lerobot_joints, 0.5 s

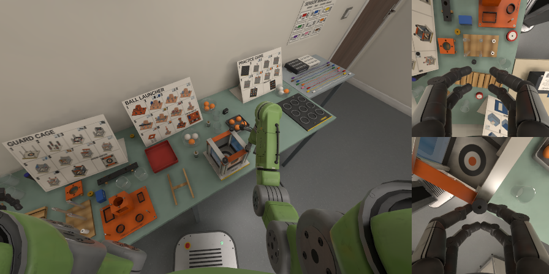R joints 9 5 30 82 109 160 132, 505 -264 169, 0 -1 -100, 86 -51 0, 23, tips 18 -20 146, 18 19 147, -18 7 143, -18 -6 143. L joints 70 -5 83 39 71 -160 28, 232 616 285, 0 0 -100, -89 -46 0, 30, tips 18 23 146, 18 -23 147, -18 -23 147, -18 23 146. Torso joints 832. Base. Camera 104 -5 849, 58 -4 -81, -6 -100 0
{"right_j1.pos": 8.7, "right_j2.pos": 5.1, "right_j3.pos": 30.0, "right_j4.pos": 81.9, "right_j5.pos": 109.1, "right_j6.pos": 160.0, "right_j7.pos": 131.5, "right_grip.pos": 18, "right_thumb_x.pos": 18.4, "right_thumb_y.pos": -19.9, "right_thumb_z.pos": 146.5, "right_index_x.pos": 18.4, "right_index_y.pos": 18.6, "right_index_z.pos": 147.2, "right_middle_x.pos": -18.4, "right_middle_y.pos": 6.6, "right_middle_z.pos": 142.8, "right_ring_x.pos": -18.4, "right_ring_y.pos": -6.3, "right_ring_z.pos": 142.8, "left_j1.pos": 70.3, "left_j2.pos": -4.9, "left_j3.pos": 82.6, "left_j4.pos": 39.3, "left_j5.pos": 71.2, "left_j6.pos": -160.5, "left_j7.pos": 28.1, "left_grip.pos": 24, "left_thumb_x.pos": 18.3, "left_thumb_y.pos": 23.2, "left_thumb_z.pos": 146.2, "left_index_x.pos": 18.4, "left_index_y.pos": -23.3, "left_index_z.pos": 146.7, "left_middle_x.pos": -18.4, "left_middle_y.pos": -23.3, "left_middle_z.pos": 146.6, "left_ring_x.pos": -18.4, "left_ring_y.pos": 23.1, "left_ring_z.pos": 146.4, "t1.pos": 832.3, "forward.pos": 0.0, "left.pos": 0.0, "turn_left.pos": 0.0}

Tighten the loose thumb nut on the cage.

{"right_j1.pos": 8.4, "right_j2.pos": 4.7, "right_j3.pos": 36.3, "right_j4.pos": 73.4, "right_j5.pos": 116.0, "right_j6.pos": 152.4, "right_j7.pos": 90.5, "right_grip.pos": 26, "right_thumb_x.pos": 18.3, "right_thumb_y.pos": -25.9, "right_thumb_z.pos": 146.2, "right_index_x.pos": 18.4, "right_index_y.pos": 23.3, "right_index_z.pos": 146.3, "right_middle_x.pos": -18.4, "right_middle_y.pos": 19.8, "right_middle_z.pos": 144.8, "right_ring_x.pos": -18.4, "right_ring_y.pos": -19.5, "right_ring_z.pos": 144.9, "left_j1.pos": 70.4, "left_j2.pos": -5.1, "left_j3.pos": 82.7, "left_j4.pos": 39.3, "left_j5.pos": 71.3, "left_j6.pos": -160.5, "left_j7.pos": 28.1, "left_grip.pos": 24, "left_thumb_x.pos": 18.3, "left_thumb_y.pos": 23.2, "left_thumb_z.pos": 146.1, "left_index_x.pos": 18.4, "left_index_y.pos": -23.4, "left_index_z.pos": 146.7, "left_middle_x.pos": -18.4, "left_middle_y.pos": -22.7, "left_middle_z.pos": 146.5, "left_ring_x.pos": -18.4, "left_ring_y.pos": 23.2, "left_ring_z.pos": 146.4, "t1.pos": 832.3, "forward.pos": -0.1, "left.pos": -0.1, "turn_left.pos": 0.0}
